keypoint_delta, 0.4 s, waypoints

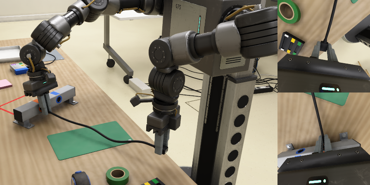R -305 565 1058, 17 98 -10, -54 0 -84, 6. L 86 540 813, 0 100 0, 53 0 85, 23. Camera 601, 2 41 91, 100 -4 0

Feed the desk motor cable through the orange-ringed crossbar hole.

R500500501515500522485500474 L499500499489499481513499520
